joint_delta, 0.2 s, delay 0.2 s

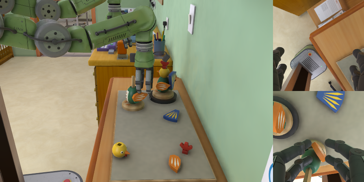R joints -18 -6 66 43 136 124 -95, 519 -55 106, 4 0 -100, -34 -94 -1, 25, tips 19 -20 147, 18 20 146, -18 21 147, -18 -21 146. L joints 15 -32 94 51 120 148 -117, 442 294 194, 0 0 -100, 74 -67 0, 126, tips 18 74 147, 18 -74 147, -18 -74 147, -18 74 147. Torso joints 726. Base. Camera 341 -873 492, 16 89 -43, 99 -17 1

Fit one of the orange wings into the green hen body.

R507487493530471553688501t500500500i500500500m500501500r500500500 L500500500500500500500500 B500500500
